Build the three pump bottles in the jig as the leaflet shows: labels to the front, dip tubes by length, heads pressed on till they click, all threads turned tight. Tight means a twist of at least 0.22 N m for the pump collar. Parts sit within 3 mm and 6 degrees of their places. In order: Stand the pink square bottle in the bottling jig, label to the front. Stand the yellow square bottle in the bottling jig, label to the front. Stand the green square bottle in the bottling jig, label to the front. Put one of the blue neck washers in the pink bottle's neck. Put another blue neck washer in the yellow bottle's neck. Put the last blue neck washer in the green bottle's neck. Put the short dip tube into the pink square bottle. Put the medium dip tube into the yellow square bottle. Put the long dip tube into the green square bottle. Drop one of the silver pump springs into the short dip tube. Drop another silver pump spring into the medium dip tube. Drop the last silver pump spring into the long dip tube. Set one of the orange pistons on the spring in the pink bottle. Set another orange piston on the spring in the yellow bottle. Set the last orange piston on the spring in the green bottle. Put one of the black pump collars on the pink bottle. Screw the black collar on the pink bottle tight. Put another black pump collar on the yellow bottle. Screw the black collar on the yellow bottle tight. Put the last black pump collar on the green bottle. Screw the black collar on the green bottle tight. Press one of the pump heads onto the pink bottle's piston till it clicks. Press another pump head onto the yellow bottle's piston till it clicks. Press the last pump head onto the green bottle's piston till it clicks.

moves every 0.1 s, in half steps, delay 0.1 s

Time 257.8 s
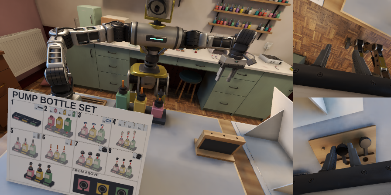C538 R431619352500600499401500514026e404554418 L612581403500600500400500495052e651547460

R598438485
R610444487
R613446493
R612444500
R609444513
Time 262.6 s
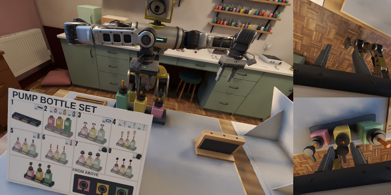C538 R506587375501600499401501511038e436541393 L612581403500600500400500495052e651548460

hold
R500478500
R494454498
R467450487
R435462474
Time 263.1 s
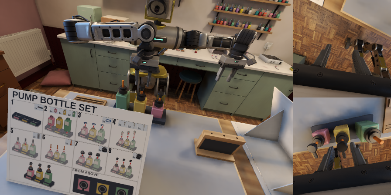C538 R504580374501600499401501511038e435538394 L613581403500600500400500495052e651548460

R411496465
R401530461
R397548460502502501500
R396548461e443520540
R393548464
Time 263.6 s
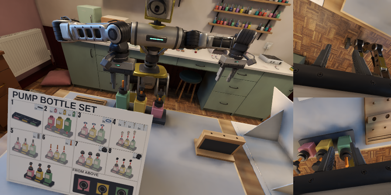C538 R477586363501600500401501512038e418543404 L612581403500600500400500495052e651548460

R392546469500502500500
R392548474
R391548479
R390548483499502502500
R389546487
